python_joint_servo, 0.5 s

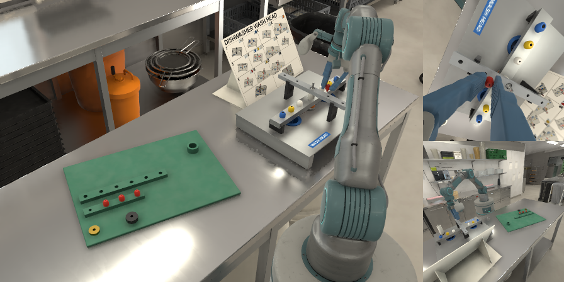R joints 35 46 68 8 64 18, 611 -377 196, 10 8 -99, 83 55 13, 16. Torso joints 278. Base. Camera -420 552 1041, 70 -32 -64, -42 -91 1
arm.servo_j([0.619, 0.797, 1.186, 0.134, 1.122, 0.309])
arm.gripper.move(0.016)
torso.move(0.278)
base.move(0.000, 0.000, 0.000)

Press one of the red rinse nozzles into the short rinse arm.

arm.servo_j([0.640, 0.836, 1.128, 0.137, 1.140, 0.284])
arm.gripper.move(0.000)
